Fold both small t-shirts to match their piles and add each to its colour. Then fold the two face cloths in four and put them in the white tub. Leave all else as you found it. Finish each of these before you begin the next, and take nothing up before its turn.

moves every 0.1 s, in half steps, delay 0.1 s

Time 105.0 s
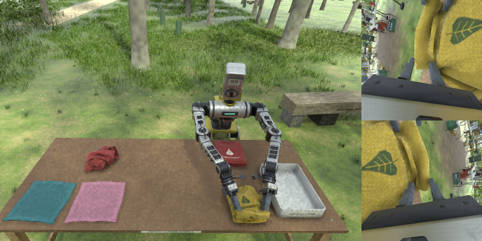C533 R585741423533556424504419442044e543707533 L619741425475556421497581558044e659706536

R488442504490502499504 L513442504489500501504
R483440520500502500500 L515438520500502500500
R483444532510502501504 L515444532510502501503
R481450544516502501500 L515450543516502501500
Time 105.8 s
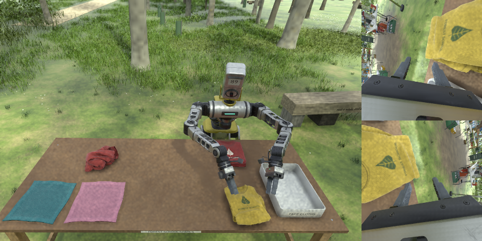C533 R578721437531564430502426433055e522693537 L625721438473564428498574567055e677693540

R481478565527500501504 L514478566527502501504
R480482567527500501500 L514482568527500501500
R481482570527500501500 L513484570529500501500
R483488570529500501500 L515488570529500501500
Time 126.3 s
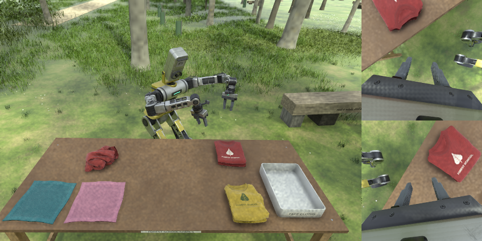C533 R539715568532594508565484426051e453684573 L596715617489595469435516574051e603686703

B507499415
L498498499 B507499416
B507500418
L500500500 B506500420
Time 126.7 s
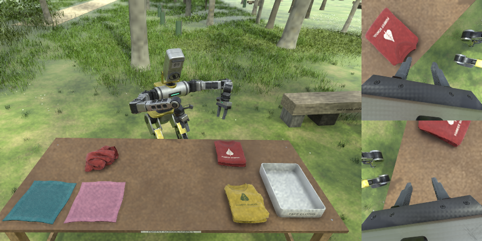C533 R512715556533594501547484413051e426684581 L578715592482595473453516587051e603686669

B506500423
B506499427
B506499432
B505500437
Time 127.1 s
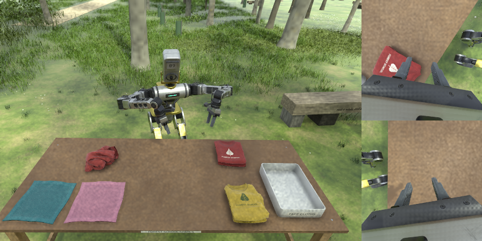C533 R479715550532594493524484404051e405684593 L552715568476595478476516596051e597686641

R502500501 B504500443
L502500501 B504500450
B504500456
L502500501 B503500463
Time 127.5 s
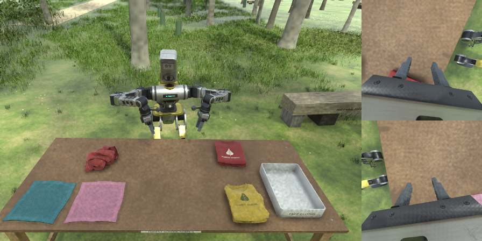C533 R461715551531594488511484402051e392684605 L536715559473595481489516598051e589686623

R502500501 B502500471
B502500480
L502500501 B501500488
R503500499500498500500 B502500495
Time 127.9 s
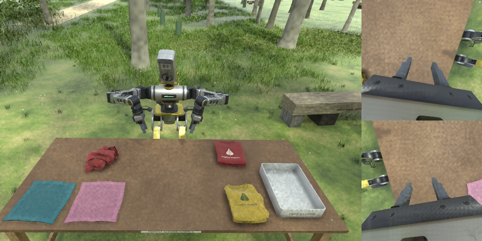C533 R451715552530594486503484401051e387684610 L526715554472595483497516599051e585686615

B510500499
B526500500
L501502496 B541500500
B551500500
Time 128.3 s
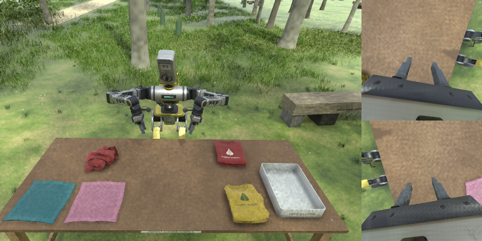C533 R451715543530594486503484401051e387684601 L526715545472594483497517599051e586686606

B552500500
B547500500
B534500500
B517500500
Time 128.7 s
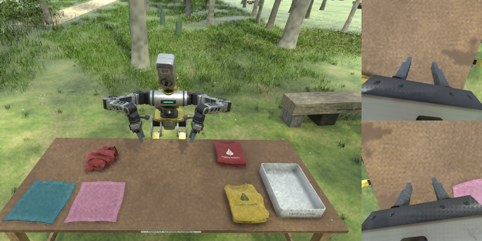C533 R451716522530594486503485401051e388684581 L526716524472595484497516599051e586686586

hold
hold
hold
hold
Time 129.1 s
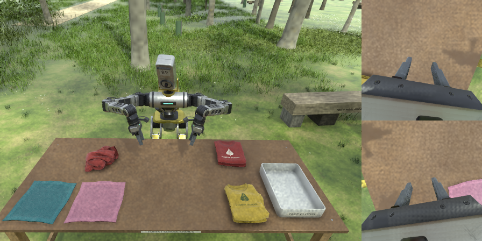C533 R452715522530594486503484401051e388684580 L526715524472595483497516599051e586686585

hold
R476500503501500504500
R450500505503500509500
R424498507505502516500
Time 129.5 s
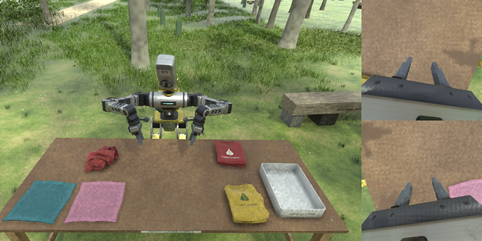C533 R448715522528595487503485401051e386684582 L526715524472594483497516599051e586686585

R406500509506502521500
R398500511506502521500
R398498511506502521500
R398498509507502523500
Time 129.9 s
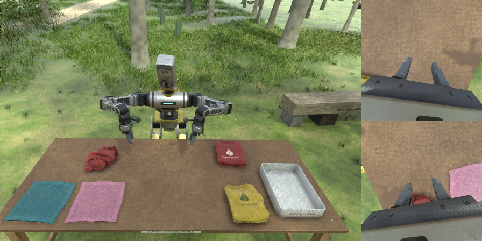C533 R426715525512599491504490401051e381683587 L526715524472594483497516599051e586686585

R398500511507502523500
R398500511506502521500
R398498511506502521500e482490522
R398498509507504523500
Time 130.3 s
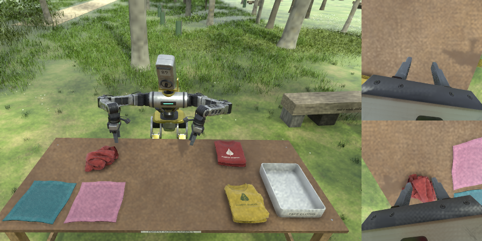C533 R404715527496600496504496400051e376683591 L526715524472594483497516599051e586686585

R402498510505504523500
R422500508505502516500e489486520
R446500505503500511500e493486515
R474498502502500507500
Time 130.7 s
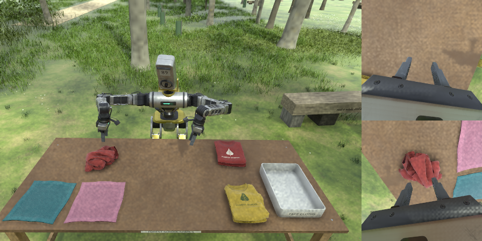C533 R388715529485599499502500400051e374681595 L526715524472594483497516599051e586686585

R491500501
hold
hold
hold
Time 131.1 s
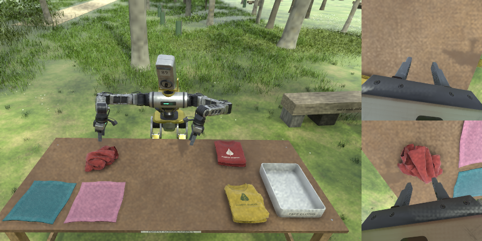C533 R386715529483598500502500400051e374681595 L526715524472594483497516599051e586686585

R510508509500500500497
R520516523499500502495
R529524535
R534530543499500502500
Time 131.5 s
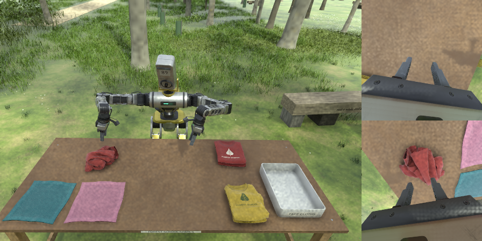C533 R390718533482598500502500400046e372682598 L526715524472594483497516599051e586686585

R536538543499500502500
R532544542499500502496
R526550536501500503500
R520556530
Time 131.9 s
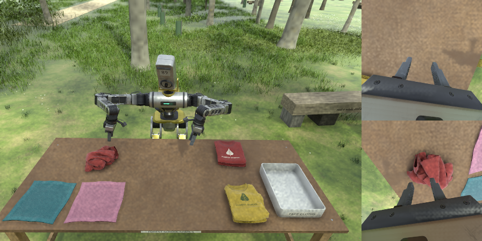C533 R397727542480598499502500400042e368686601 L526715524472594483497516599051e586686585

R512562521500500500500
R504568514
R499570508500500500500
R496566505
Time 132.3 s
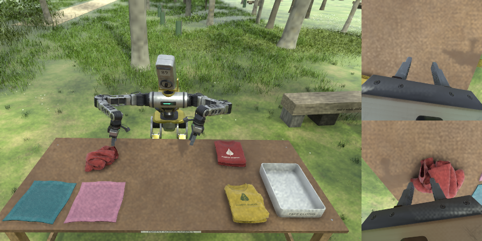C533 R398743546479598499502500400042e366691603 L526715524472594483497516599051e586686585

R495552503
R496536501
R498518499e500498500
R500506500
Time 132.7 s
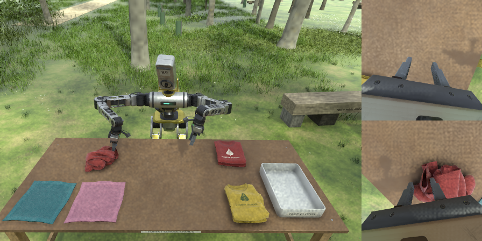C533 R397749546479598499502500400042e365693604 L526715524472594483497516599051e586686585

hold
hold
hold
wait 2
R500500500500500500460
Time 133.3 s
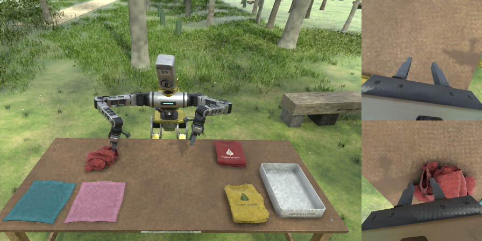C533 R397749546479598499502500400042e365693604 L526715524472595483497516599051e586686585

R500500500500500500460
R500500500500500500473
hold
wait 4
R513486500501500498500
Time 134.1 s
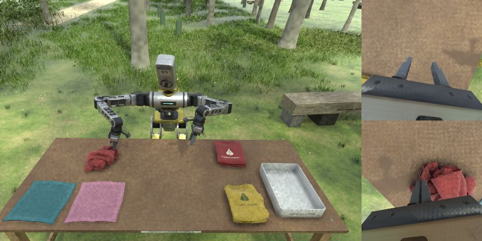C533 R397749546479598499502500400002e365693604 L526715524472594483497516599051e586686585

R527470501500500494500
R544454502500500487500
R552442502501500485500
R554436501501500484500
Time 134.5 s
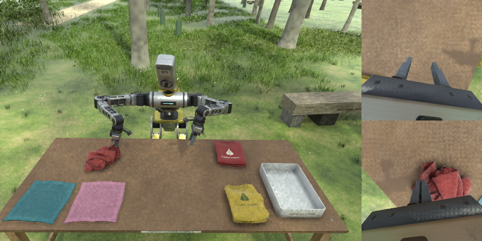C533 R404742546485599499502499400002e367690602 L526715524472595483497516599051e586686585

R554436501502500482500
R554434501500500481500
R552434500500500481500
R552432500496500480500e513474494
